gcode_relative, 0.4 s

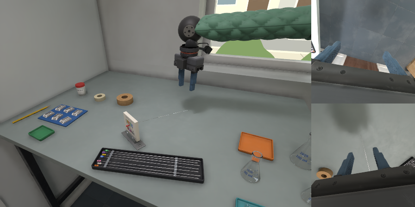R 774 -759 138, 1 2 -100, -83 55 0, 50. L 713 -45 299, 0 0 -100, 0 100 0, 110. Camera 660 -105 435, 31 -81 -50, -94 -34 -3

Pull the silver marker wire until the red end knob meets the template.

M2
